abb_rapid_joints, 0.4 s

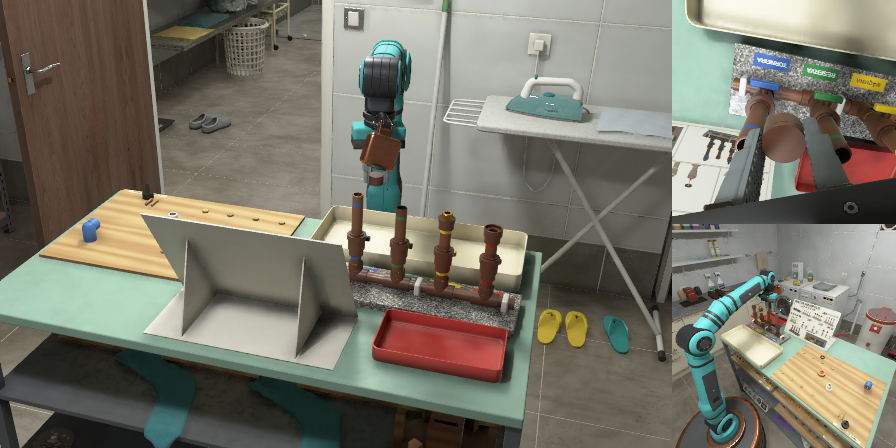R joints -41 4 76 0 99 -12, 536 409 1138, 0 -1 -100, -79 61 -1, 32. Base. Camera 1664 1472 1811, -61 -65 -46, -73 68 2
MoveAbsJ [-40.9,4.5,76.0,-0.4,99.4,-11.8], vmax, fine, tool0;
g_MoveTo 32.3;
Set_base [0.0,0.0,0.0];

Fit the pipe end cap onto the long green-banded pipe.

MoveAbsJ [-45.8,9.5,71.2,-0.1,99.1,-6.8], vmax, fine, tool0;
g_MoveTo 22.5;
Set_base [0.0,0.1,0.0];
